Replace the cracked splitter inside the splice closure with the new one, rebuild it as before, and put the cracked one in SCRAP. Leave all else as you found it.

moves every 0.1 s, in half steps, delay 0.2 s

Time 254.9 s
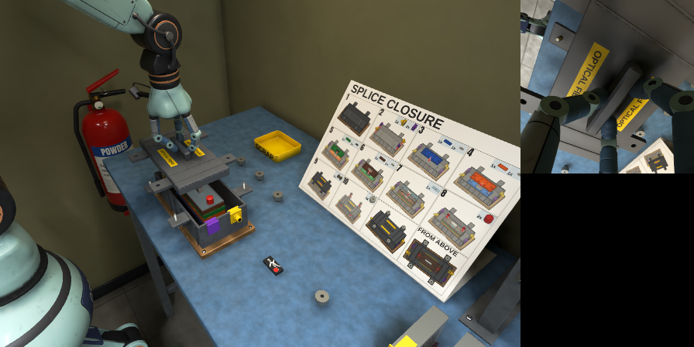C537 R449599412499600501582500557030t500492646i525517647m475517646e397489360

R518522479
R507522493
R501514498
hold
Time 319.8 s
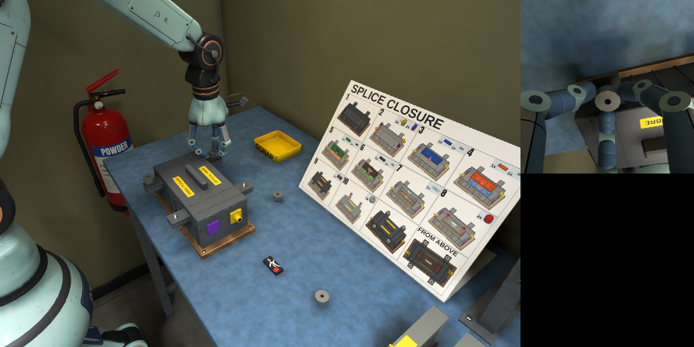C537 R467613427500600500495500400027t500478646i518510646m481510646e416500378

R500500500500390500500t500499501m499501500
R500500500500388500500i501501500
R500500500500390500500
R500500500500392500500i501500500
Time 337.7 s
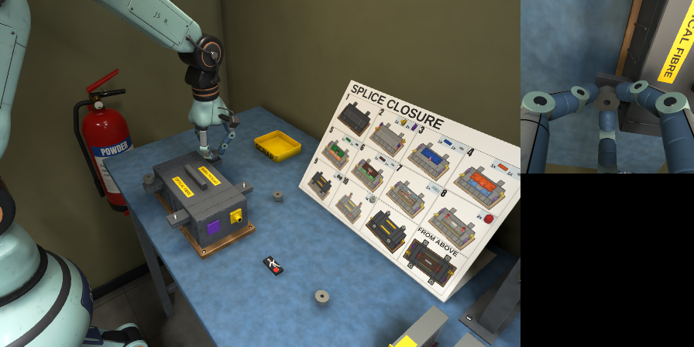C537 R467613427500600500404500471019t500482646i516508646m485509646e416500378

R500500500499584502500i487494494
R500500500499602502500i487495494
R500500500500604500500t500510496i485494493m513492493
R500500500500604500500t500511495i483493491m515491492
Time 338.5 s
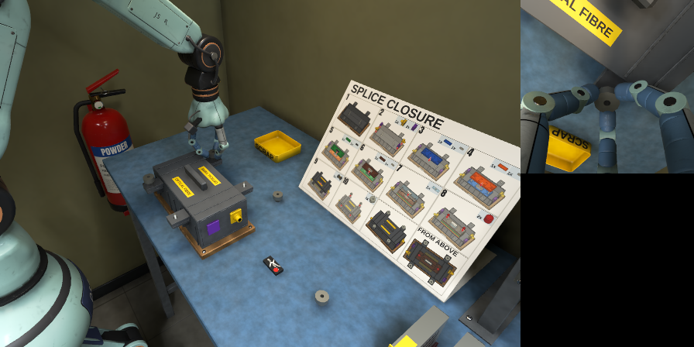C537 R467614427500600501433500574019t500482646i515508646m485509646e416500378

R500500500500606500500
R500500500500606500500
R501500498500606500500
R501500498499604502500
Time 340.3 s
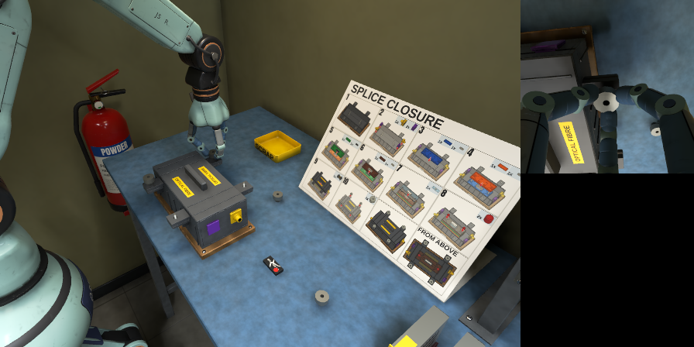C537 R467614428500600501600500500018t500482646i513510646m486510646e416500378

Rt500497500i502502500m497501500
Rt500495500i503503500m496502500
hold
Rt500499500
Rt500499500i504501500m497500500
R500498500i503500500
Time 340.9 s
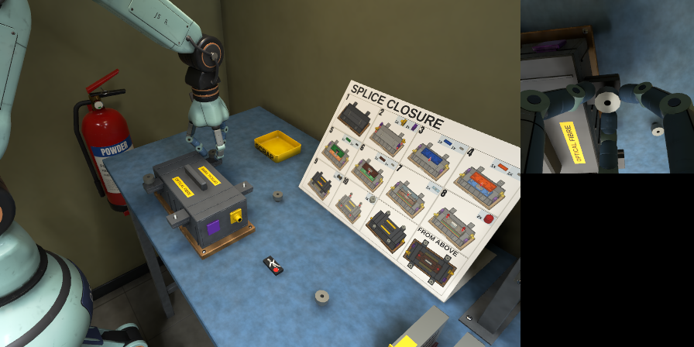C537 R467614427500600501600500499028t500477646i517513646m482513646e416500378

R500488500i503499500
R500478500t500499500m499500500
R500472500
R500474500497500501500i501500500m499500500
R500484500
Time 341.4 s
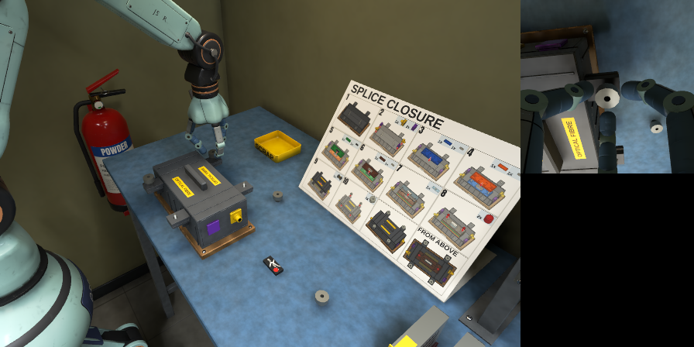C537 R467611427500600501600500499032t500476646i520513646m479513646e415499377

hold
hold
hold
R510490495500478500500t500498500i501500500m499500500
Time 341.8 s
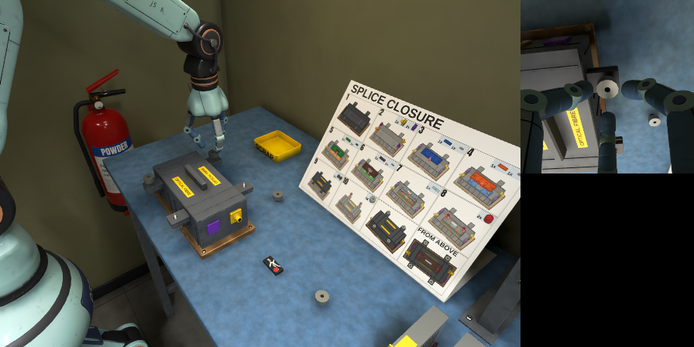C537 R467607427500600499600500499034t500476646i521513647m478513646e414498377

R526480488500452500500
R554484478502426501500
R581492466502404501500
R597498460500394500500
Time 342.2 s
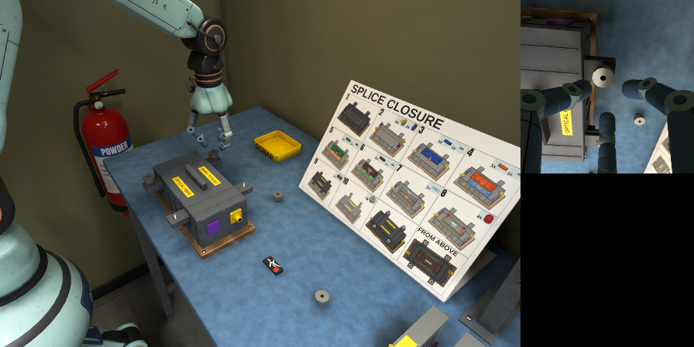C537 R471605426500600500597500524035t500474646i522513647m478513646e414498376

R600502459501390498500
R595512459501388498500
R587524460501386498500
R565554473501386498500
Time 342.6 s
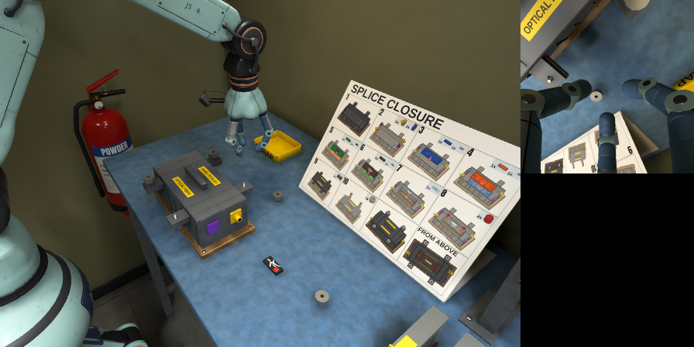C537 R492605417499600500550500586036t500474646i522513647m478513646e424503376

R541582484499390497500
R527588491499402497500
R519576493501420498500
R513556494501440498500
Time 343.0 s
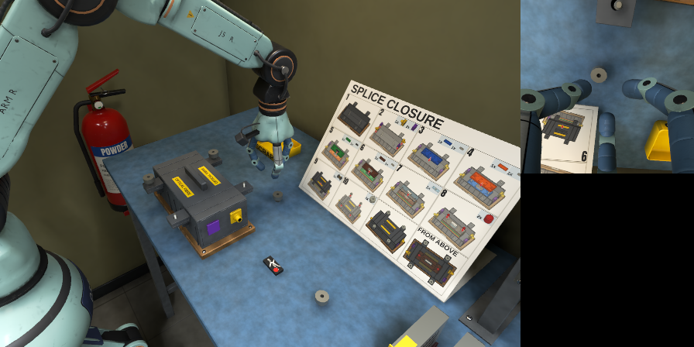C537 R504618411500600500470500595036t500474646i522513647m478513646e435511377

R508536495500460500500
R504518498498480499500
hold
hold
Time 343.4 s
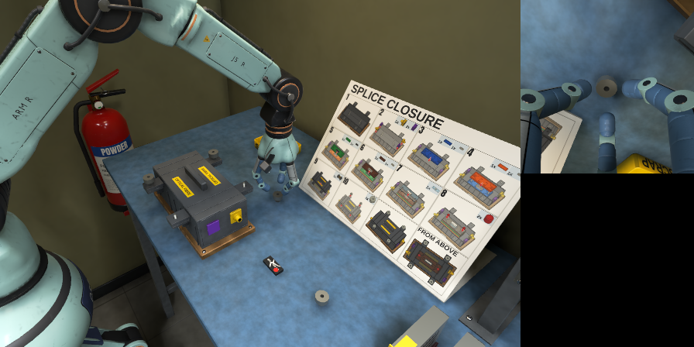C537 R507629409499600500435500576036t500474646i522513647m478513646e442518379

hold
R499518502
R501534503
R501534503
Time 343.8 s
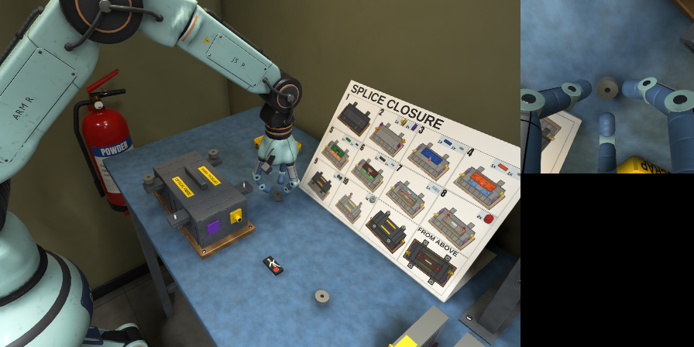C537 R507629409500600500435500576036t500474646i522513647m478513646e442518379

R499526502
R498516499
hold
R500500500
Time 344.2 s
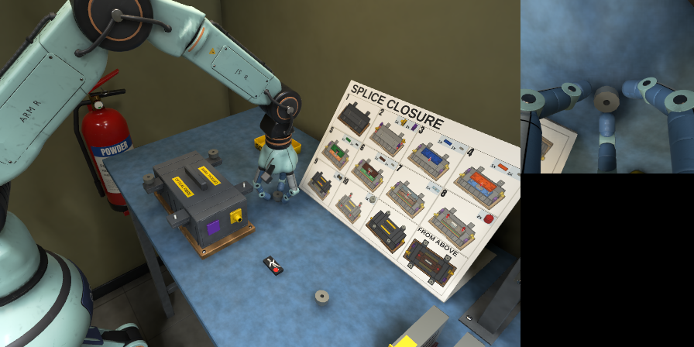C537 R507636410500600499435500576036t500474646i522513647m478513646e444521381

hold
Rt500504500i496498500m504498500
hold
Ri496498500m504498500
Rt500504500i496497500m504498500
Ri496497500m504498500
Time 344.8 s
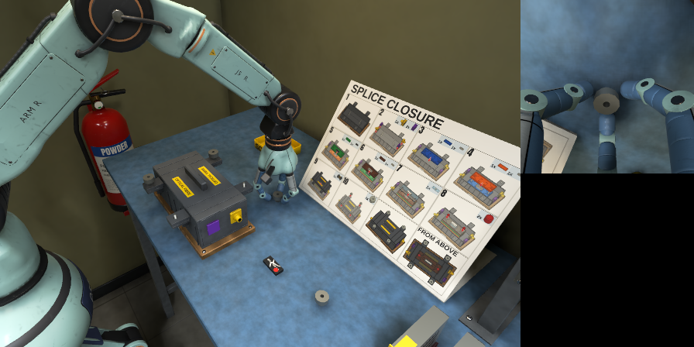C537 R507636410500600499435500576030t500477646i520511647m480512646e444521381

Rt500504501i496497500m504498500
Rt500504501i499500500m500499500
Rt500502499i496498498m503498498
Rt500505497i491495495m509495496
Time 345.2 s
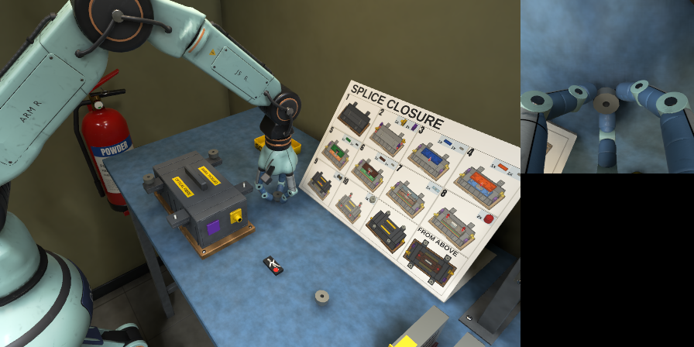C537 R507636410500600499435500576023t500480647i516509647m483510647e444521381

Rt500509495i486491492m514492493
Rm514492493
hold
Rm512493493
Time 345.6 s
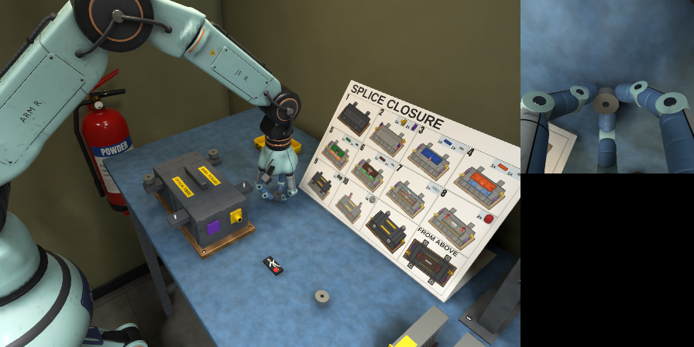C537 R507636410500600499435500576020t500481646i515509646m484509646e444521381

Rt500510495
hold
R500498500502498501500t500509496i488494494m511493495
R500492500502496501500t500508496i489494494m510493495
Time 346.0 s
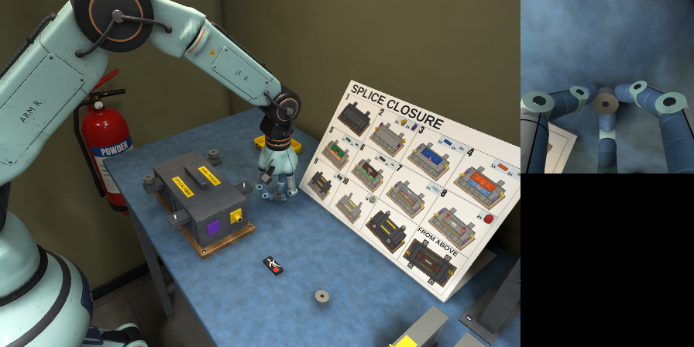C537 R507636410500600499435500576019t500481646i515508646m485509646e444521381

R500480500500490500500i490494495m509494495
R498456499500476500500t500507497
R495430497500462500500i491494496
R488408492500452500500i491495496m509494496
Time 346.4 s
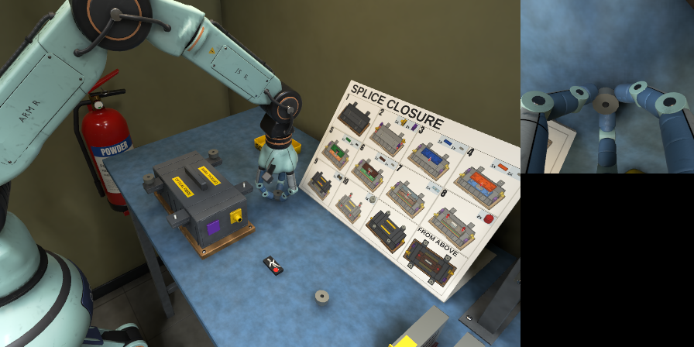C537 R507634410500600500432500573020t500481646i515508646m485509646e444520380

R479398489500444500500m508495496
R469402482500438500500
R457410475500434500500
R440450464500438500500
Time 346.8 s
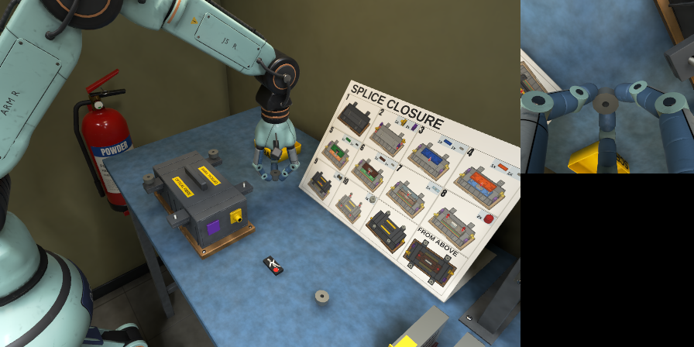C537 R504616408500600500411500546020t500481646i515508646m485509646e436511376

R427490458500444500500
R442520468499452502500
R465534480499460502500
R486532491499474502500
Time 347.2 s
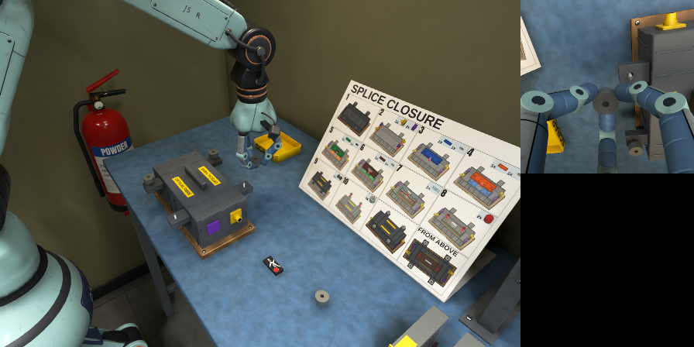C537 R492604401501600500400501500020t500481646i515508646m485509646e422500369

R497522498500486500500t500507497i492495496
R500510500
hold
hold
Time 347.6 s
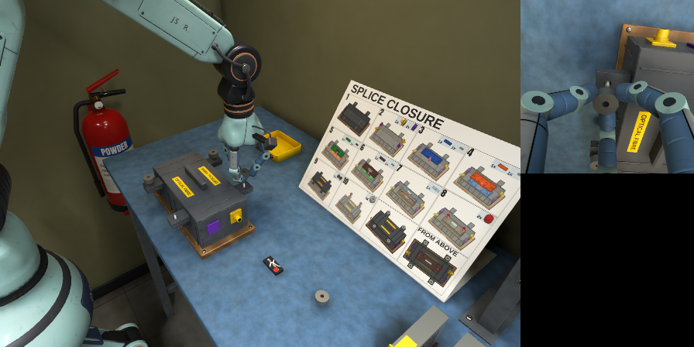C537 R487610399500600500402500479020t500481646i515508646m485509646e421499369

hold
R500502500t500509496i488493493m512493494
R498506499i487493493m513493493
R497508501
R500510500i487493493
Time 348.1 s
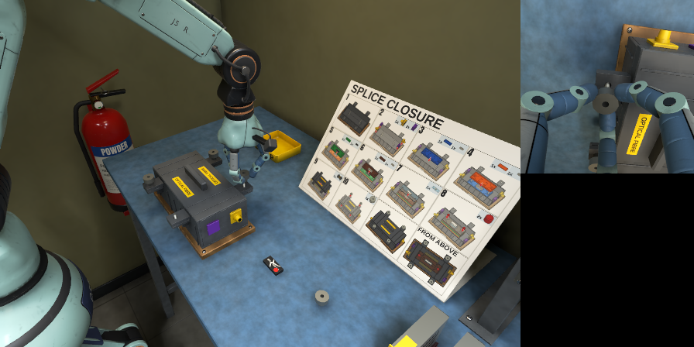C537 R487611399500600500402500478019t500481646i515508646m485509646e421499369

R500510500
R500510500
R500510500
hold
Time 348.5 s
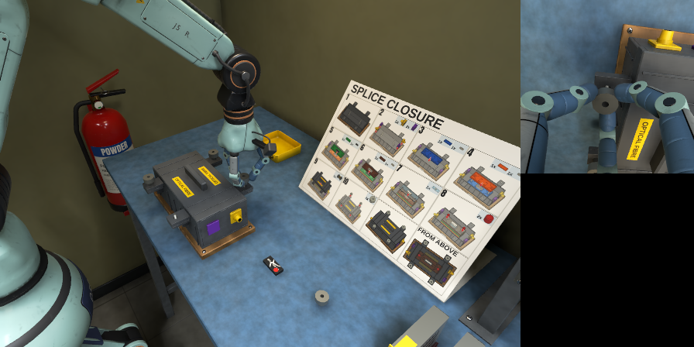C537 R487613399500600500402500478019t500481646i515508646m485509646e422500369

R500500500
hold
hold
hold
hold
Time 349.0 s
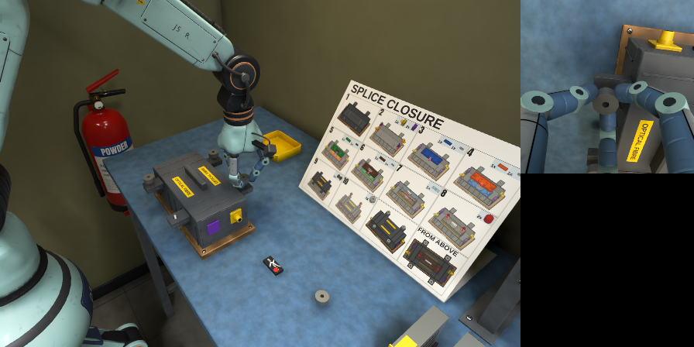C537 R487614398500600500402500478019t500481646i515508646m485509646e422500369

R502500501499546502500t500511495i485492492m514491492
R503502502499594502500t500512494i484491490m515491491
R503502502500608500500i483491491m516490491
R503500499500610500500i483491490
R503502499500612500500t500511495m515489491
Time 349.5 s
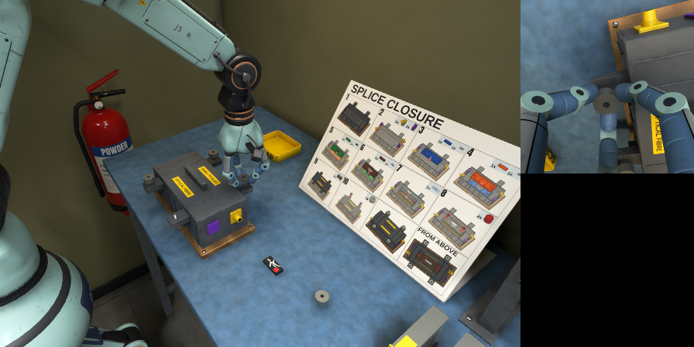C537 R487614399500600500403500522019t500482645i515508646m486510646e423500370

R503502499497612501500
R501500498497612501500
R501502498500612500500
R501502498500610500500
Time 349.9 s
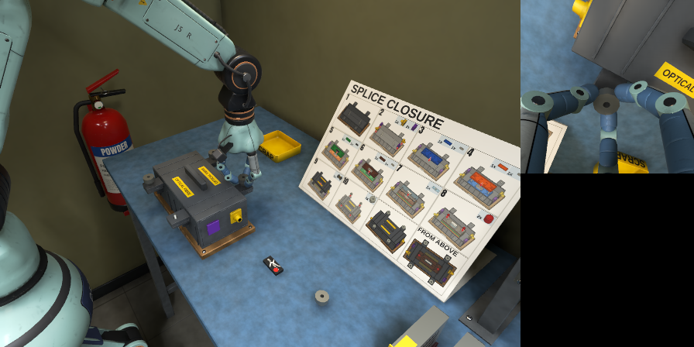C537 R487614399500600499452500588019t500482645i515508646m486510646e423500370

R501500498500610500500
R501502498498610499500
R501502498497608501500
R499502497499610502500
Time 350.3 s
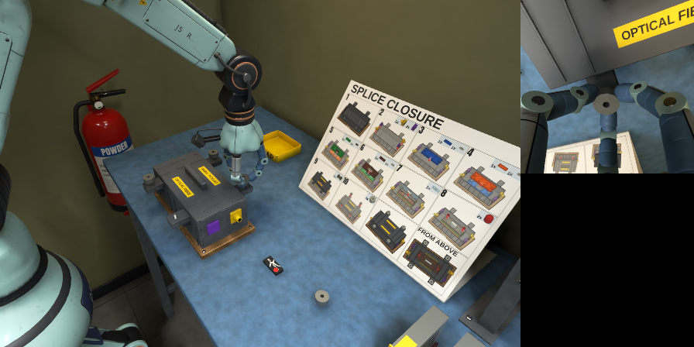C537 R487614399500600500534500594019t500482645i515508646m486510646e423500370

R499502497500612500500
R498502499500610500500
R498502499500608500500i482491490m514488491
R498502499498612499500
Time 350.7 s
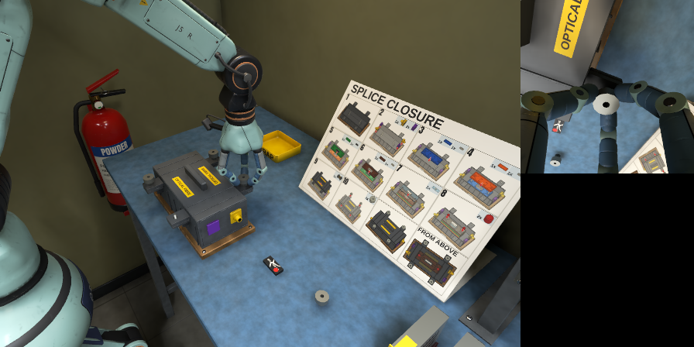C537 R487614399500600500592500539019t500482645i515508646m486510646e423500370

R498502499497610501500
R498502499499610502500
R498502499500612500500
R497502501500612500500
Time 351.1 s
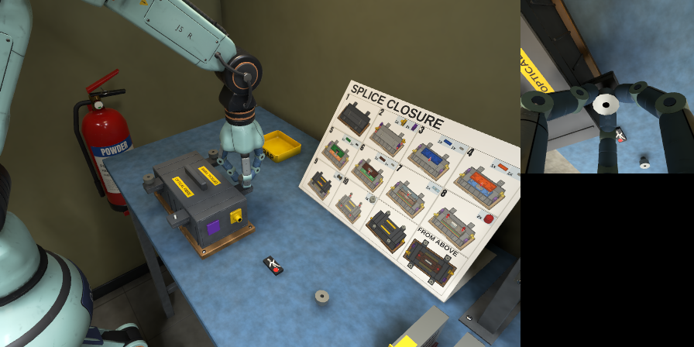C537 R487614399500600499590500457019t500482645i514508646m486509646e423500370

R497502501500612500500
R499502502500608500500
R499502502498610499500
R499502502498612499500
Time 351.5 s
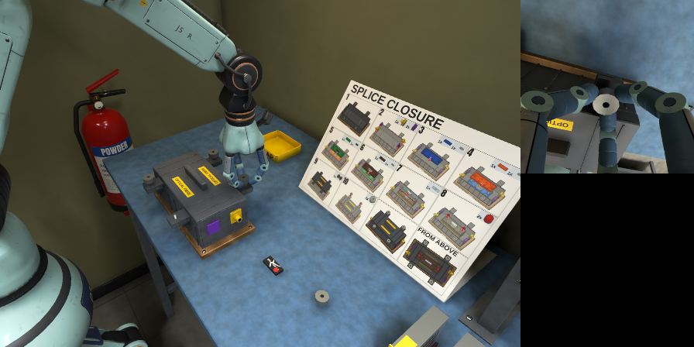C537 R487614398500600500528500404019t500482645i514508646m486509646e423500370

R499502502500610500500
R501502503500612500500
R501502503500602500500
R501502503500564500500
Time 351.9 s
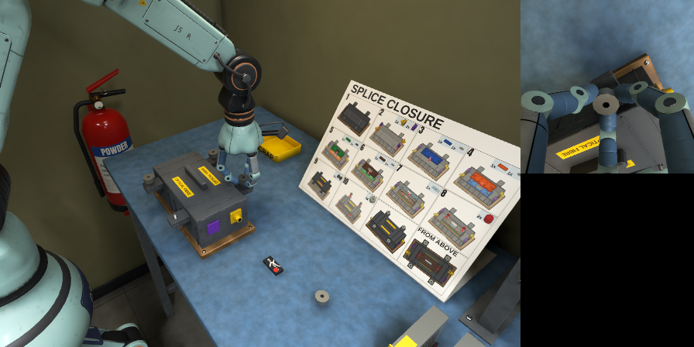C537 R487614398500600500448500415019t500482645i514508646m486509646e423500370

R502502501500524500500
hold
hold
R502496501t500508496i487493493m512491493
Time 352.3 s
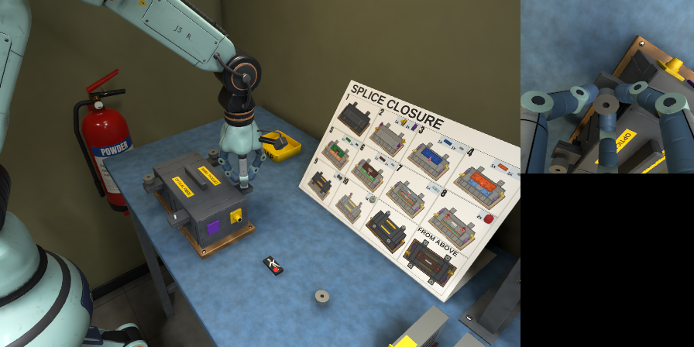C537 R487614398500600500419500442019t500482645i514508646m486509646e423500370

R502494501500490500500t500503499i495498498m504497498
R502494501500452500500t500499500i501501500m499501500
R501494503500412500500t500497500i502501500m498501500
R501496503500392500500
R500500500502388501500t500499500
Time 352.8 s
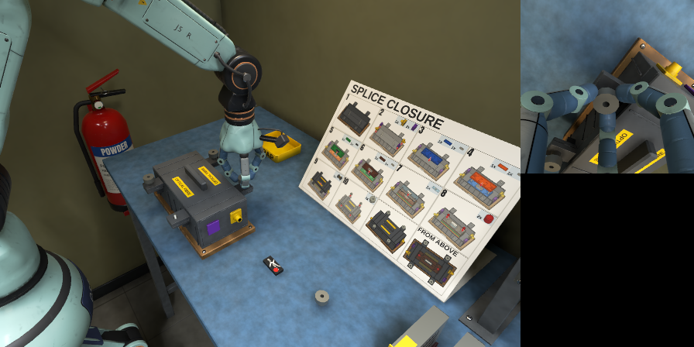C537 R487613398500600500428500430022t500481646i515510646m484510646e423500369

R500500500502392501500t500501500
R500500500500390500500
R500500500501388498500
R500500500502388501500
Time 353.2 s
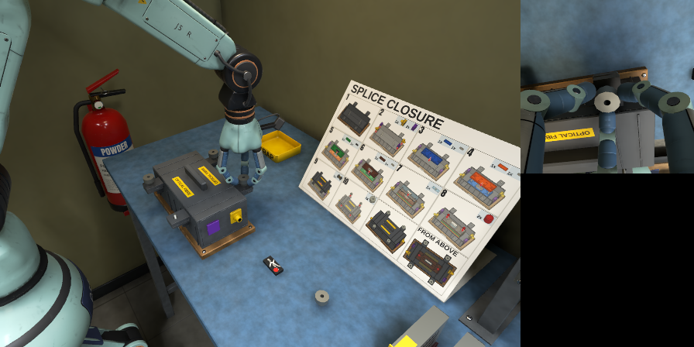C537 R487613399499600500502500400025t500479646i517511646m483510646e423500370

R500500500502390501500
R500500500500390500500
R500500500500390500500
R500500500502390501500
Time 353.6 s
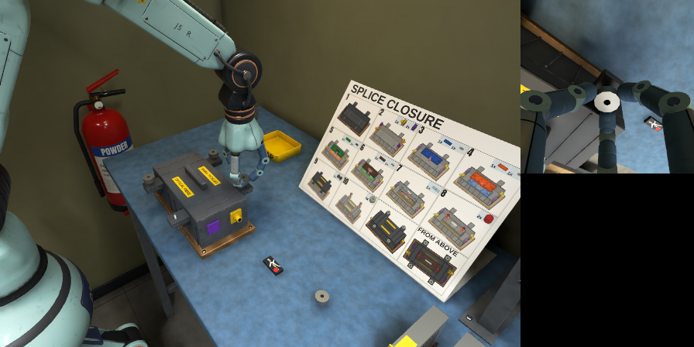C537 R487613399500600500576500435024t500479646i517510646m483510646e422500369

R500500500502390501500
R500500500500390500500
R500500500500390500500
R500500500500388500500
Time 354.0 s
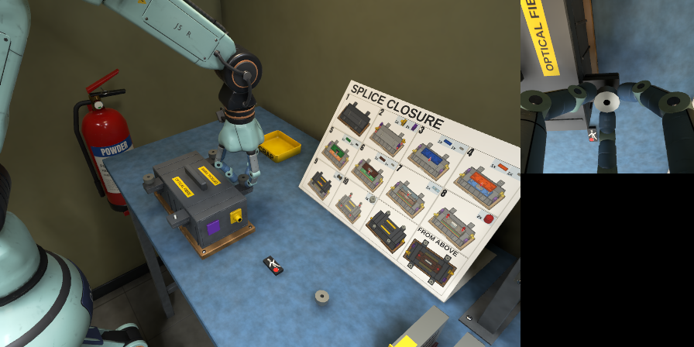C537 R487613399500600500600500503025t500479646i517510646m482510646e423500369

R500500500500390500500
R500500500502390501500
R500500500502388501500
R500500500500390500500
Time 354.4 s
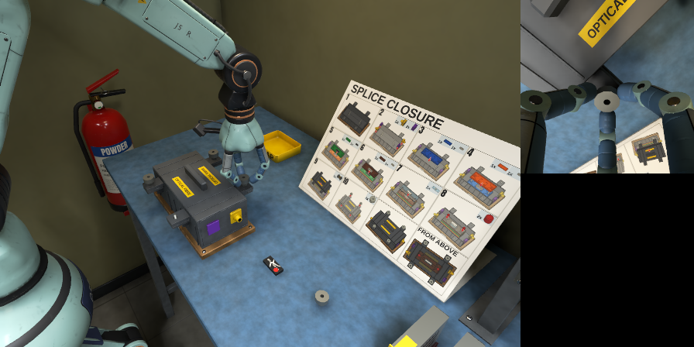C537 R487613399500600500556500583025t500479646i517511646m483510646e422500369

R500500500500392500500
R500500500500392500500
R500500500501388498500
R500500500502390501500
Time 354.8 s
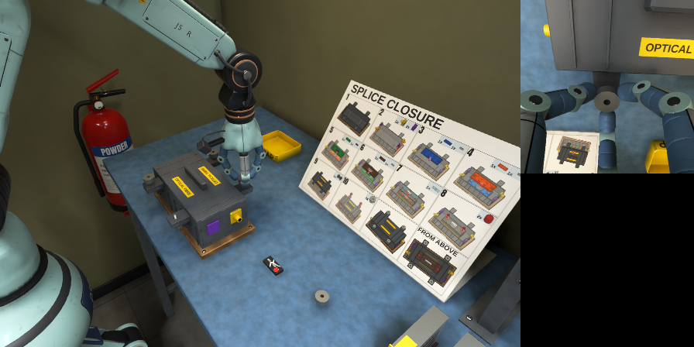C537 R487613399500600500486500599025t500479646i517511646m483510646e423500370

R500500500502390501500
R501502498500390500500
R500500500501388498500
R500500500500398500500
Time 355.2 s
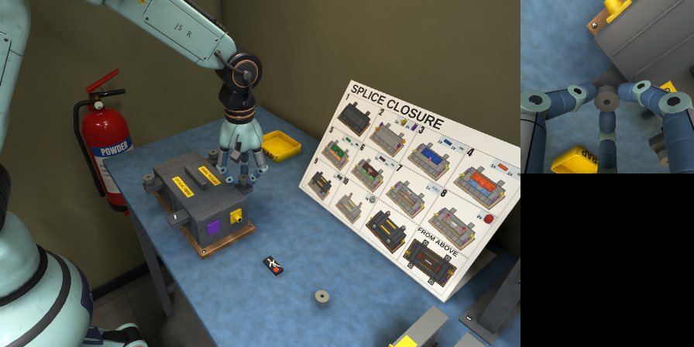C537 R487613399499600500412499547025t500479646i517510646m483510646e423500369

R500500500500436500500
R500500500500476500500
hold
hold
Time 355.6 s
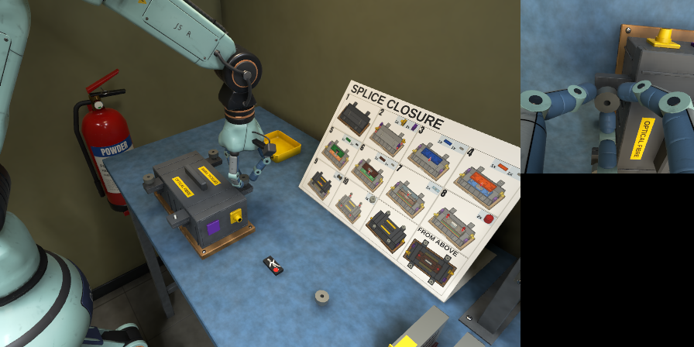C537 R487613399500600499402500480025t500479646i517510646m482510646e423500370

R500502500t500503501i497498500m503498500
R500504500
Rt500501500i501500500m501499500
R500502500500508500500t500503498i494496497m506497497
